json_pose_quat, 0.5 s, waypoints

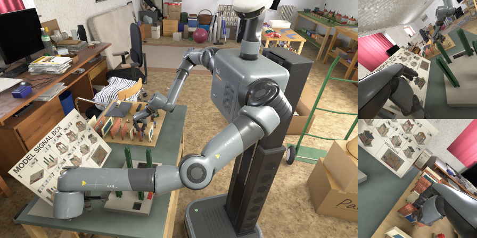R 455 -317 81, 1 0 -100, 94 -35 1, 2, tips 17 37 124, 24 55 125, 6 56 125, -13 40 67. L 683 126 154, 3 -27 -96, -13 95 -27, 96, tips 17 13 122, 29 -106 123, 6 -107 125, -18 -107 121. Base. Camera 475 682 829, -20 -80 -57, -97 23 1
{"right": {"position": [0.455, -0.317, 0.081], "rotation": [0.003, 0.821, 0.570, 0.004], "gripper": 0.002, "thumb": [0.017, 0.037, 0.124], "index": [0.024, 0.055, 0.125], "middle": [0.006, 0.056, 0.125], "ring": [-0.013, 0.040, 0.067]}, "left": {"position": [0.683, 0.126, 0.154], "rotation": [0.008, -0.065, 0.989, -0.136], "gripper": 0.096, "thumb": [0.017, 0.013, 0.122], "index": [0.029, -0.106, 0.123], "middle": [0.006, -0.107, 0.125], "ring": [-0.018, -0.107, 0.121]}, "base": [0.000, 0.000, 0.000]}

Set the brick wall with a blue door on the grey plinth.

{"right": {"position": [0.455, -0.317, 0.093], "gripper": 0.000, "thumb": [0.018, 0.049, 0.121], "index": [0.024, 0.050, 0.124], "middle": [0.006, 0.052, 0.122], "ring": [-0.013, 0.040, 0.062]}}
